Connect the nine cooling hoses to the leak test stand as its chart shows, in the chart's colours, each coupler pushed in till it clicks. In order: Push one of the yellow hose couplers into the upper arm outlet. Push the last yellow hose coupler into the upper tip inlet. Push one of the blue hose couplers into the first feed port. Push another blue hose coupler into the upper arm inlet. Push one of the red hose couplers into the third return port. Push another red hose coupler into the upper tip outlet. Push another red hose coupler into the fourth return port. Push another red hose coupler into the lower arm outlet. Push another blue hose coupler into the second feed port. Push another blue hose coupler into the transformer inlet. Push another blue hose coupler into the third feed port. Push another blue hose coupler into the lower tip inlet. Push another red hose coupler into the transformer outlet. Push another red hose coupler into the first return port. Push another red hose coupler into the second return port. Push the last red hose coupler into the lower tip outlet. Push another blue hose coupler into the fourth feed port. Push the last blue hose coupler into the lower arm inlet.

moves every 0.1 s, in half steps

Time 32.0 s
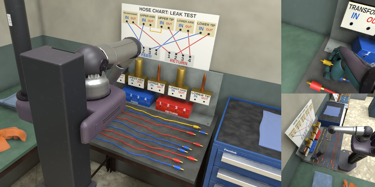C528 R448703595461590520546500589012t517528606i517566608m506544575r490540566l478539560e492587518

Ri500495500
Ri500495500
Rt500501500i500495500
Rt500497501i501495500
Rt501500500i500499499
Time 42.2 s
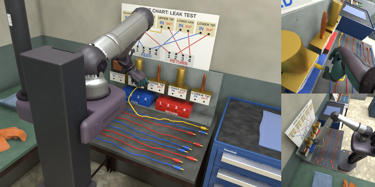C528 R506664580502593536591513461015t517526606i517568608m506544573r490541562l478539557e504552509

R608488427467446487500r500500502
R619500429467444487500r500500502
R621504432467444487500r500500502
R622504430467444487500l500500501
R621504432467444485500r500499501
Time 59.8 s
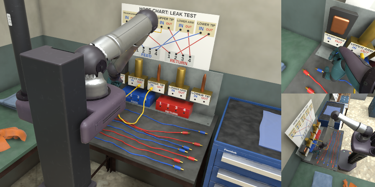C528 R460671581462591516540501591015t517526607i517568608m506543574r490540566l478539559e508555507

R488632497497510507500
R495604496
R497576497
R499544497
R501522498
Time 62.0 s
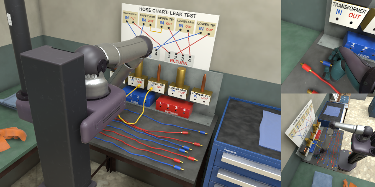C528 R455701583460590517546503589015t517526607i517568608m506543574r490540566l478539559e504584512

hold
hold
hold
hold
R501500498503500497500t500505499i501495500
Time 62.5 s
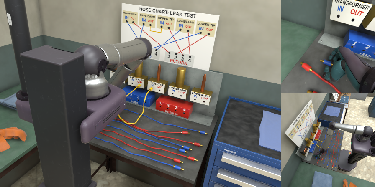C528 R454703583460590518546503589014t517526607i517567608m506543574r490540566l478539559e504586512

R501500498506500496500
Rt500504500i500495500
R501498498505500498500t500502500i500495500
R501498498i500495500
Rt500502500i501495500
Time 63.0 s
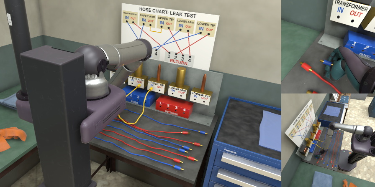C528 R454703583462590520546500589006t517531606i518560608m506543574r490540566l478539559e504587512

Ri500500499
Rt501506497i501494496m500500499r500500499l500500499
Rt502513493i503488492m500500497r500500497l501500497
Rt502517490i504483490
Rm500500497r500500497
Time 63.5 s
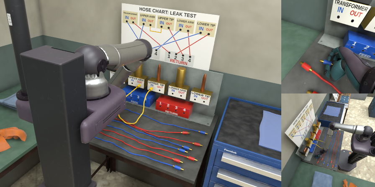C528 R454703583462590520546500589003t518533605i520558607m507543571r490540563l479539557e504587512

Rt502518490i501483490m500500497r500500497l501501497
Rt502517491m500500497
Rm500500497r500500497
R501494498500502500500m500500497r500500497l500500498
R503478497500508500500
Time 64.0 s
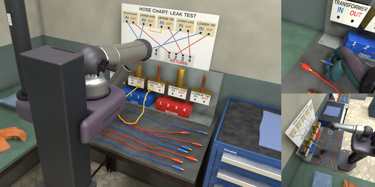C528 R454703583462590521546500589002t518534606i518558607m507544566r490540559l479540553e504587512

R504454495500516500500m500500497r500501497l500500498
R507426492500530500500e497438507
R509408488500540500500e497426507
R513410488498546499500m500501498r499501499l500501499
R518424488498550499500
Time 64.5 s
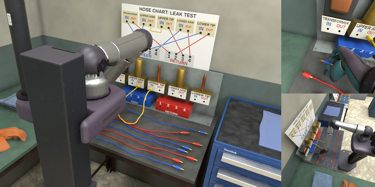C528 R456689582467590528565500576002t518534606i518558607m507544563r490542557l479541551e504577513

R520442488498552499500
R521456489498554499500m500501500r500502499l500501499
R523468490498554499500
R521476489498552499500
R523482490498552499500
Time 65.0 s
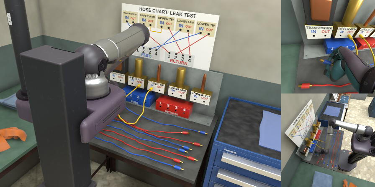C528 R461681581479590537587500549003t518534606i518558607m507545563r490543556l478542550e500571515

R523486492498552499500
R524490492498554499500e481520510
R523494492498554499500
R524496492500554500500
R524498494500552500500
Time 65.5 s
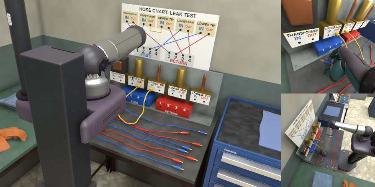C528 R466680580493591542599500516003t518534606i518558607m507545563r490543556l478542550e497574517

R526500495500552500500
R526504495498552499500
R527506498498554499500
R526512500498554499500
R527520502498554499500
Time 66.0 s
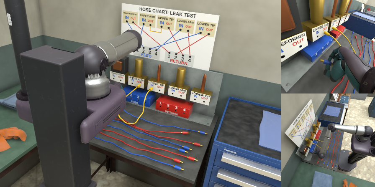C528 R471681580508591541598500481003t518534606i518558607m507545563r490543556l478542550e493579518

R531528508498552499500
R531546514498546499500
R531560521500538500500
R524562522
R521552519
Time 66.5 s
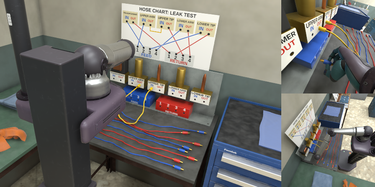C528 R477690583518591537590500456003t518534606i518558607m507545563r490543556l478542550e485591520

R512538513
R509526510500502500500
R505516504
hold
hold
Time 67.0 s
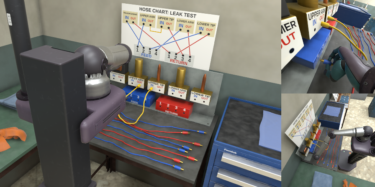C528 R478696586519591536589500454003t518534606i518558607m507545563r490543556l478542550e482596519

hold
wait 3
R501496503497502501500
R502494507494502504500
R503494510
R503494510497502503500
